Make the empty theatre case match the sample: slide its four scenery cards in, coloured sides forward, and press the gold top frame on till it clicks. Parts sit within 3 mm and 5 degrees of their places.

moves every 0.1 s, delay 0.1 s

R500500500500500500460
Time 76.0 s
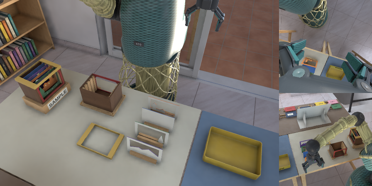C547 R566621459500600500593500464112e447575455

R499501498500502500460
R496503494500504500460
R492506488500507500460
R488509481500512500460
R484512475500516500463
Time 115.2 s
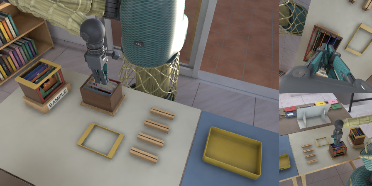C547 R459662419501600501474501404006e363595492

R510500466500483500500
R511500465499482500500
R511500465499482500500
R510501465499483500500e517511476
R510500465499483500500
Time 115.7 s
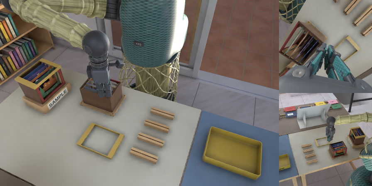C547 R464661400500600502507502400006e372599478

R510501467499483500500
R510502469499482500500
R509503472499482500500
R508504474499483500500
R507505478499483500500
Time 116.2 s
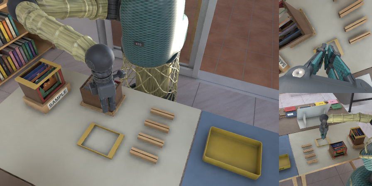C547 R469662383500600501539501408006e382604466

R506507480499483500500
R506508481499482500500
R506511482499482500500
R506517480499483500500
R506524477500483500500
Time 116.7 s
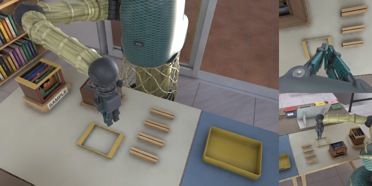C547 R472667372500600501568501426006e389610458

R506529480500483500500
R505531486499483500500
R503530492499484500500
R502527496499486500500
R501520498499490500500
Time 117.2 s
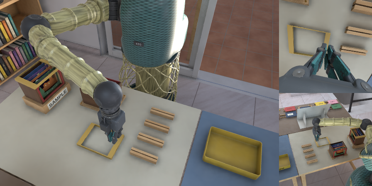C547 R475683364500600501587501451006e395620452

R500512499499494500500
R500505500500497500500
hold
hold
hold
hold
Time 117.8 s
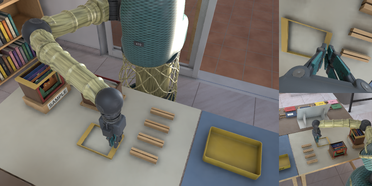C547 R475688363500600501591501459006e395624451

hold
R500503500500500500528
R499507501
R499509501
R499509500
R500509500
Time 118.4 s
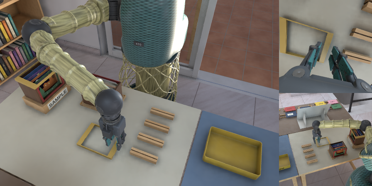C547 R474690363500600501591501459034e394625451

R501510500
R501509500
R500507500
hold
R500501501
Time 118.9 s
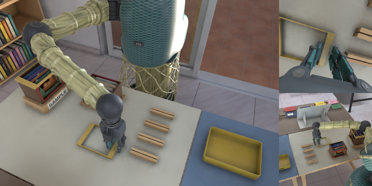C547 R474695363500600501591501459034e394627450

hold
hold
R500500500500500500466
hold
hold
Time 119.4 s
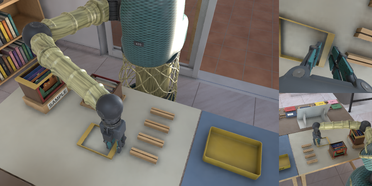C547 R474696363500600501591501459031e394627450

hold
R501498500
R501494500
R500488500
R500479500e500492502
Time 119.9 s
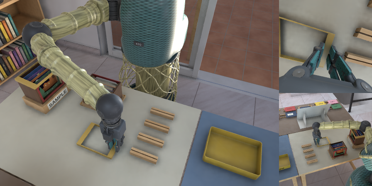C547 R475695363500600501591500459018e394627450

R500469501e500488503
R500458503e501481504
R500451506
R499452515
R498457526
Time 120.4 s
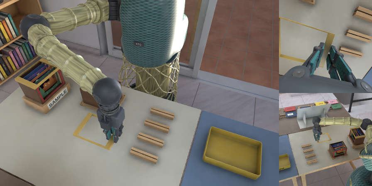C547 R474676365500600500591500459018e394618453

R497467539501500499500
R496479548501499497500
R495490552502499497500
R495497553
R496500554502500498500
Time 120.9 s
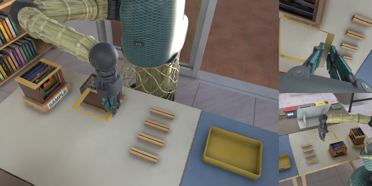C547 R473660386503600500591498460018e381609464

R497500554502499497500e472504524
R496501549502499497500
R496503540
R498506529502500499500
R499508519
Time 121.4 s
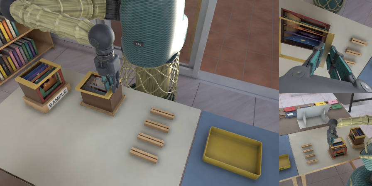C547 R471661413506600501592495460018e368609477

R500507509
R500505503
hold
hold
hold
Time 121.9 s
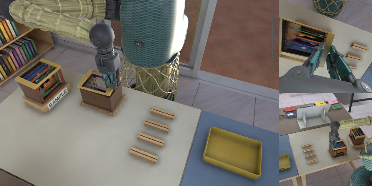C547 R471663418507600503592495460018e365611480

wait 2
R500503499501500500500
R500506499
R501507499501500500500
R501506500
R502503501
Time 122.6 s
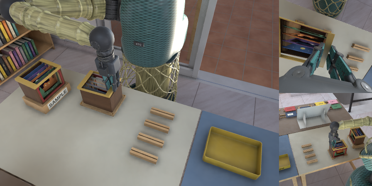C547 R471666418507600504592495460018e365612479

R503501502
R503501502499500501500
R502502501497500501500
R502503501497500501500
R502503501498500501500
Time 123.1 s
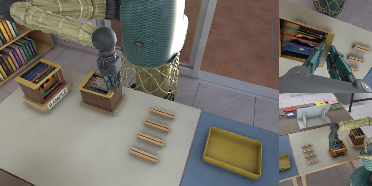C547 R471667418506600502592496460018e366611479

R501504500499500502500
R501504499500500503500
R501504499501500503500
R500504499501500502500
R500503500
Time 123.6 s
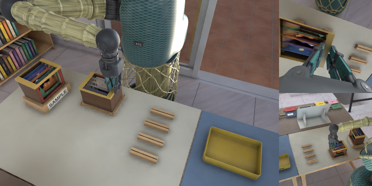C547 R472669418501600501592500460018e367610477

hold
hold
hold
R500500500500500500540
R500500500500500500540
R500500500500500500540
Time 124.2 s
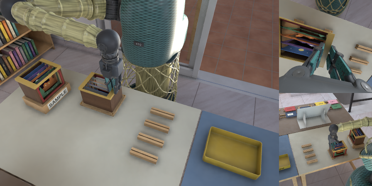C547 R472670418501600501592500460018e368610477

R501500500500500500540
R501500500500500500540
R500500500500500500539
hold
hold
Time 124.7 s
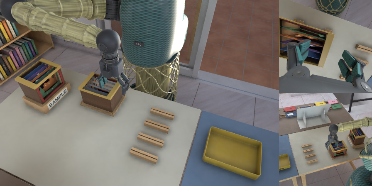C547 R472670418501600501592500460106e368610477

R499498501
R496495502
R487495506
R475498510e481506519
R469502513499500501500
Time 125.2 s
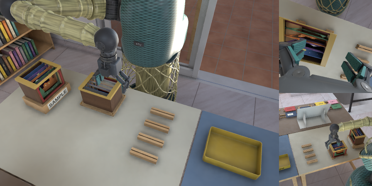C547 R469669419501600501592500460111e366610479

R468505513
R477507510
R489510505
R497510501
R500508500
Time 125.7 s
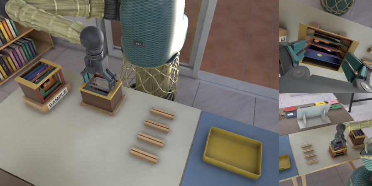C547 R455672425500600500592500460111e356614490

R501506500
R501508500
R501511500
R500513500
R500513500
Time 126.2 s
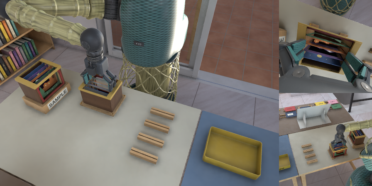C547 R455673425500600500592500460112e355614490

hold
hold
R500506500
R500497500
R500479500e501493502
R501459500
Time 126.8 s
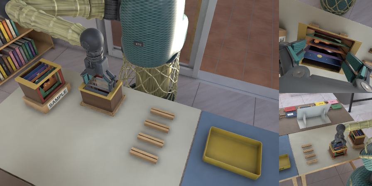C547 R455672425500600501592500460111e355614490

R501451501
R501454500
R500466500
R500479500
R500490500
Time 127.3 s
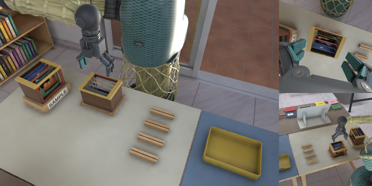C547 R455650425500600500592500460111e358604493

hold
hold
hold
R501500500
hold
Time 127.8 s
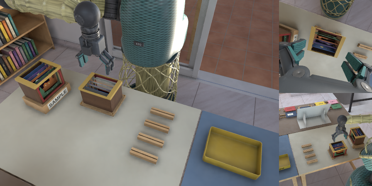C547 R455648425500600500592500460111e358603493

R501500500
R501500500
hold
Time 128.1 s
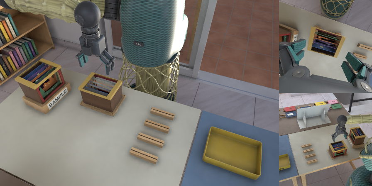C547 R455648425500600500592500460111e358603493

hold
hold
hold
hold
hold
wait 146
done
